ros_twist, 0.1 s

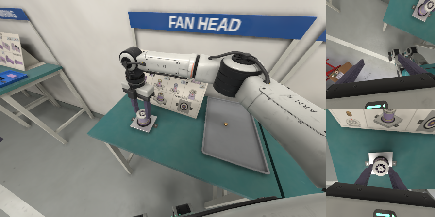R 525 23 879, 1 1 -100, -64 -77 -1, 59. L 302 356 1085, 0 0 -100, 0 -100 0, 128. Base. Head -10 45. Camera 148 -14 1271, 70 -12 -71, -17 -99 0

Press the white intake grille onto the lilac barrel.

right_twist: {linear: {x: -0.001, y: 0.002, z: -0.017}, angular: {x: 0.00, y: 0.00, z: 0.00}}
right_gripper: {position: 0.047}
left_twist: {linear: {x: 0.000, y: 0.000, z: 0.000}, angular: {x: 0.00, y: 0.00, z: 0.00}}
left_gripper: {position: 0.128}
cmd_vel: {linear: {x: 0.000, y: 0.000}, angular: {z: 0.00}}
head: {pan: 0.00, tilt: 0.00}
